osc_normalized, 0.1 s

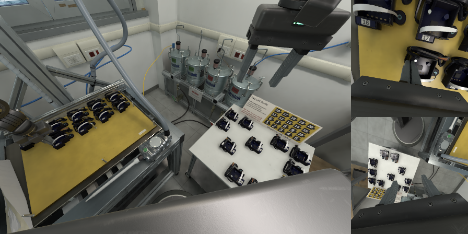R 330 -239 1308, 0 0 -100, 42 91 0, 62. L 511 581 904, 8 5 -100, 58 -82 1, 2. Base. Head -9 51. Camera 125 -12 1463, 62 -10 -78, -17 -99 0

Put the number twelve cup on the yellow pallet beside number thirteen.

[0.000, 0.000, 0.000, 0.000, 0.000, 0.000, -0.12, 0.002, 0.000, 0.000, 0.000, 0.000, 0.000, 0.71, 0.000, 0.000, 0.000, 0.000, 0.000]
